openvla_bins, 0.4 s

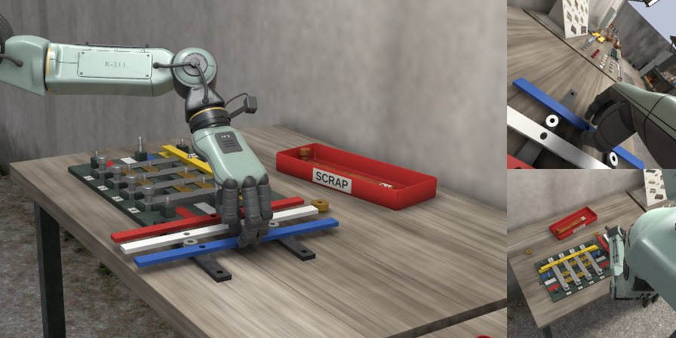R -17 97 1295, 0 96 28, 50 25 -83, 23, tips 20 35 149, 31 77 150, 8 76 150, -13 49 79. Base. Camera 501, 1 -95 -30

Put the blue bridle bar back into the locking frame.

128 133 130 130 128 128 37 128 126 128 128 124 128 128 128 128 128 128 128 128 128 128
